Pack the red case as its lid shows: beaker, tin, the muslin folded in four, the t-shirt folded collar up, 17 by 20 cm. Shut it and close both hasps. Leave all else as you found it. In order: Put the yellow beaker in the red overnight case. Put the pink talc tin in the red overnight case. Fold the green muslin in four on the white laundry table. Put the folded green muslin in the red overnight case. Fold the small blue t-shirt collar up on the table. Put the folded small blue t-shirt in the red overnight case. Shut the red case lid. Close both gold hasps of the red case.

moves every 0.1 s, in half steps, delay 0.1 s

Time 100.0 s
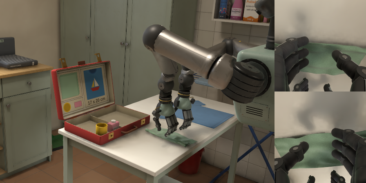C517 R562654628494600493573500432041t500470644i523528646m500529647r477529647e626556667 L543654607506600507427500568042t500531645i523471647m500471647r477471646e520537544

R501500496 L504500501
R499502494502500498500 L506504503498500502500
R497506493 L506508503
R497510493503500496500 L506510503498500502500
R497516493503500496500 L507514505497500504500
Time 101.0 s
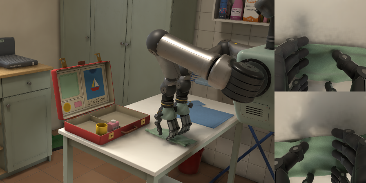C517 R561662626498600496573499432041t500470644i523528646m500529647r477529647e619560664 L545662610503600502427501568042t500531645i523471647m500471647r477471646e524542551

R500510498 L500512498500500500500
R502506498 L500506498
R500504498 L500504498
Rt500500501i500501501
hold
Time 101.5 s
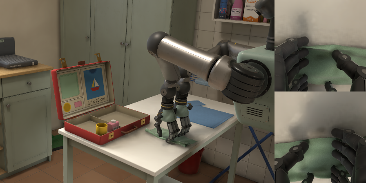C517 R560663626498600496573499432041t500470645i523528646m500529646r477529647e619560664 L545663610503600502427501568042t500531645i523471647m500471647r477471646e524544551

hold
R502506498t500503500i500497500m500497500r500496500 L500504498t500496500i500504500m500503500r500503500
R502506498498500498500t500505500i500495500m500496500r500495500 L500504498498500498500t500495500i500505500m500505500r500504500
Rr500495500 Lr500504500
Rt500505500i500495500m500496500r500495500 Lt500495500i500505500m500505500r500504500
Rt500505500i500495500m500496500r500495500 Lt500495500i500505500m500505500r500504500
Rt500505500m500496500r500495500 Lt500495500i500505500m500505500r500504500
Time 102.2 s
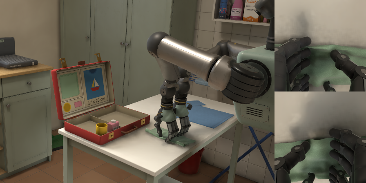C517 R560663626499600496573498432033t500473645i523523646m500525646r477523647e618560664 L545663610503600502427501568033t500527645i523476647m500476647r477476646e524544552

Rt500505500i500495500m500496500r500495500 Lt500495500i500505500m500505500r500504500
Rt500505500i500496500m500496500r500495500 Lt500495500i500505500m500505500r500504500
Rt500504500i500496500m500496500r500495500 Lt500495500i500505500m500505500r500504500
Rt500504500i500496500m500496500r500495500 Lt500496500i500505500m500505500r500504500
Rt500504500i500496500m500496500r500495500 Lt500496500i500505500m500505500r500504500
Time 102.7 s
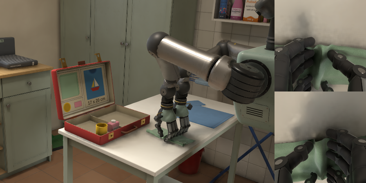C517 R560663626499600496573498432022t500479644i523518646m500519646r477516647e618560664 L545663610504600502427502568020t500520645i523483647m500483647r477482646e524544552

Ri500496501m500496501r500495500 Lt500496500i500505500m500505500r500504500
Rt500503501i500496501m500496501r500495500 Lt500496500i500505500m500505500r500504500
Rt500503501i500496500m500496500r500494500 Lt500496500i500505500m500505500r500504500
Rt500504501i500495500m500495500r500494500 Lt500496500i500505500m500505500r500504500
Rt500504500i500494500m500494500r500494500 Li500505500m500505500r500504500
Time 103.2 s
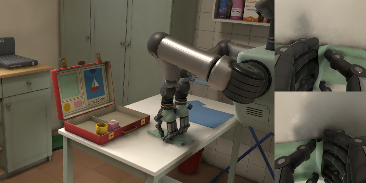C517 R560663626499600496573498432013t500483645i523514647m500514647r477510647e618560664 L545663610504600501427502568010t500516644i523489647m500489647r477486646e524544552

R502506498500500500500t500505500i500495500r500494500 Lt500496500i500505500m500505500r500504500
Rt500499500i500495500m500494500r500494500 Li500505500m500505500r500504500
Ri500494500m500499499r500495499 Lt500496500i500505500m500506500r500504500
Ri500495500 Lt500501500i500505500m500503500r500504500
Rt500501500i500494500 Li500505500m500501499r500505500
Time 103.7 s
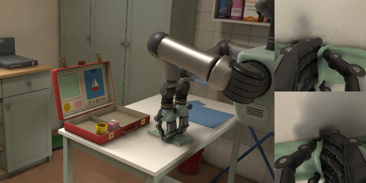C517 R560663626499600496573498432010t500484645i523506647m500511647r477502647e619560664 L545663610504600501427502568003t500514645i523496647m500493647r477492646e524544552

Rt500503499i500499499m500497499r500497499 Lr500505500
Rt500507498i500498499m500494499r500495498 Lr500505500
Rt500512495i500497497m500492497r500493496 Lt500499500m500501500r500500499
Rt500513495i500496497m500491497r500493496 Lt500495498i500503498m500504498r500502498
Lt500490496i500506497m500506497r500504497
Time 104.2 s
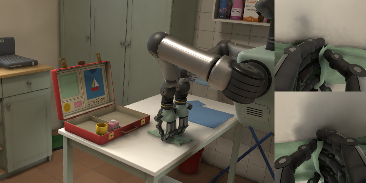C517 R560663626499600496573498432008t500486644i523501645m500512647r477500646e618560664 L545663610504600501427502568004t500515645i523499647m500493647r477497646e524544552

Ri500498499 Lt500487495i500507497m500508497r500506498
Ri500499500
hold
Lr500504498
hold
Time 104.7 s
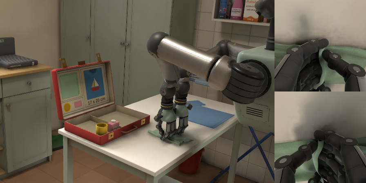C517 R560663626499600496573498432008t500486644i523498644m500512647r477500646e618560664 L545663610504600501427502568001t500512644i523505644m500493646r477498646e524544552

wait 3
R504504499 L501502496
R504502499
L499500496
R502500500
L498498498502500500500
hold
R502498498502500502500r500495498
L501498496
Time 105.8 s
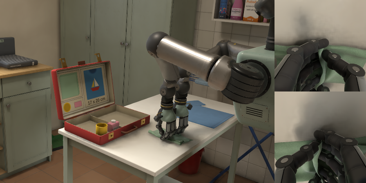C517 R560663626498600496573498432001t500490643i523498644m500509646r477499645e619560664 L545663610504600502427502568001t500511644i523505644m500492647r477498645e524544551

hold
hold
Lr500504498
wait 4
R502496498 L500496498
R502494498500500502500 L500494498502500500500
R500490498497500504500 L500492498504500499500
R501488496497502506500 L503488496507500497500
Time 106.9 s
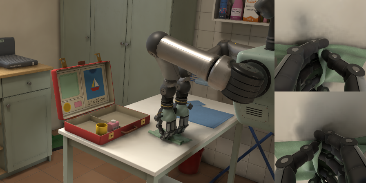C517 R560662626497600496574499432001t500490643i523498644m500510646r477499645e620560665 L545662610504600503427501568001t500511643i523506644m500492647r477499645e523543550

R501482496497502506500r500495498 L503482496507500497500
R499476496497500506500 L500476498505500497500
R498472498497500506500 L500474498505500497500
R500474498497500504500i500499500 L500474498505500497500
R500478498498500502500 L502476498
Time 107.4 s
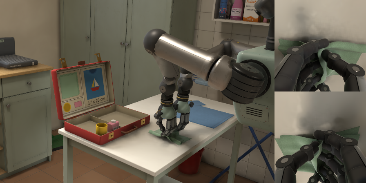C517 R560657626492599493573501432001t500490643i523498644m500510646r477498645e625558667 L545657610507599508427499568001t500510643i523506644m500492647r477499645e520540545

R500480498498500502500 L500480498500500498500
R500484498m500493498 L500486498500500498500
R500488498 L500490498
L500494498
Rm500492497 L500496498
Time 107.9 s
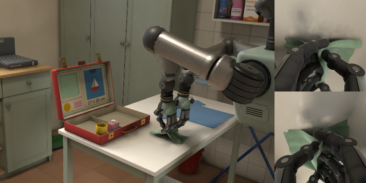C517 R560653626491599491573500432001t500491643i523497644m500510647r477498645e626556667 L546653610508599509427500568001t500510643i523506644m500492647r477499645e520538544

Rt500508497
hold
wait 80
R503490496 L500490498
R503480496 L500480498
R500468498 L500468498
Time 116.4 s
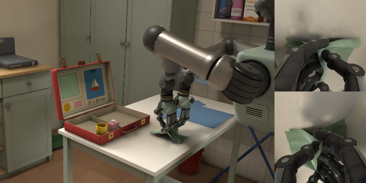C517 R560651626491599491573500432001t500491643i523497644m500510647r477498645e627555667 L545651610508599509427500568001t500510643i523506644m500492647r477499645e520537543

R498460498 L501460496
R499448496 L499448496
R498440498e503460496 L496440497
R496438497500502500500e498444489 L493436497500502500500
R493438495e500444490 L493438497
